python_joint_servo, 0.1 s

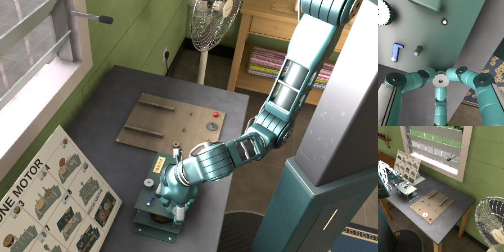R joints -114 9 105 -38 -96 -118, -9 378 93, -1 0 -100, -74 -67 1, 19, tips 0 -18 152, 15 9 152, -16 9 152. Torso joints 739. Base. Camera -456 617 892, 63 -34 -70, -40 -91 9
arm.servo_j([-1.993, 0.155, 1.832, -0.662, -1.682, -2.061])
arm.gripper.move(0.019)
arm.move_thumb(0.000, -0.018, 0.152)
arm.move_index(0.015, 0.009, 0.152)
arm.move_middle(-0.016, 0.009, 0.152)
torso.move(0.739)
base.move(0.000, 0.000, 0.000)

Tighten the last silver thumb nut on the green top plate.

arm.servo_j([-2.005, 0.240, 1.720, -0.750, -1.910, -1.756])
arm.gripper.move(0.005)
arm.move_thumb(0.000, -0.013, 0.150)
arm.move_index(0.009, 0.005, 0.149)
arm.move_middle(-0.009, 0.005, 0.149)
